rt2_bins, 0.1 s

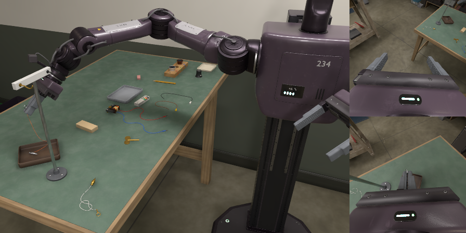R 342 -831 176, 62 -41 -67, -55 -84 0, 2. L 425 -5 272, 39 -72 -58, -88 -48 0, 110. Camera 1052 -153 658, -83 -23 -50, -27 96 0

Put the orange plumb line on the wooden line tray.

0 127 129 112 128 128 128 255 128 128 128 128 128 128 0
